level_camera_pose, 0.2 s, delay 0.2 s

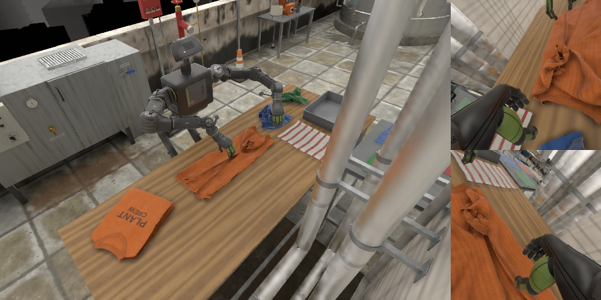R -31 998 1046, -1 100 -1, 93 0 -36, 46, tips 15 16 124, 21 78 126, 4 78 125, -13 78 122, -28 80 109. L 287 1012 1336, -1 100 0, -1 0 100, 48, tips 15 -16 124, 21 -78 125, 4 -78 126, -13 -78 122, -27 -81 109. Base. Camera 1113, -3 68 73, 100 4 0
R492749511499600499593500464046t500500500i500500500m500500500r500500500l500500500 L572753584499600500499500600048t500500500i500500500m500500500r500500500l500500500 B500500500

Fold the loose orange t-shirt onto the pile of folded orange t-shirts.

R503748529500600499598500482049t500498500i500501500r500501500 L570753579499600500515500599049i500499500m500499500r500499500l500499500
